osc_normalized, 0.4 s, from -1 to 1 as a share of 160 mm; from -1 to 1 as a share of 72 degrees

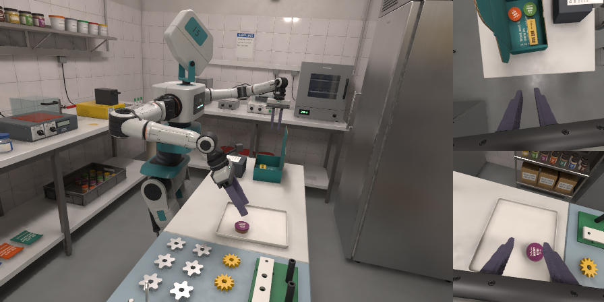R 472 -544 82, 54 3 -84, 8 -100 1, 66. L 549 205 195, 0 -9 -100, -100 -2 0, 27. Base. Camera 534 -1377 566, -15 93 -33, 98 19 7

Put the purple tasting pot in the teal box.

[-0.019, -0.123, -0.101, 0.007, -0.010, -0.029, -0.02, 0.000, 0.000, 0.000, 0.000, 0.000, 0.000, 0.58, 0.000, 0.000, 0.000]
